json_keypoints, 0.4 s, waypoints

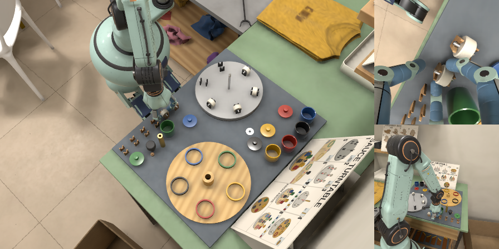R 236 -138 38, 0 4 -100, 100 -1 0, 33, tips 0 -26 147, 21 11 148, -21 11 149. Base. Camera 797 -463 1171, -36 27 -89, 71 70 -7
{"arm": {"points": [236.9, -142.1, 157.8, 210.1, -137.6, 38.0, 262.8, -138.0, 37.8], "thumb": [0.0, -25.8, 146.9], "index": [21.1, 11.3, 148.3], "middle": [-20.5, 11.2, 149.2]}, "base": [0.0, 0.0, 0.000]}

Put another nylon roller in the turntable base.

{"arm": {"points": [236.8, -142.1, 157.5, 217.6, -137.6, 37.7, 255.0, -137.8, 37.5], "thumb": [0.0, -25.7, 146.9], "index": [15.3, 11.0, 150.5], "middle": [-14.3, 11.1, 150.5]}}
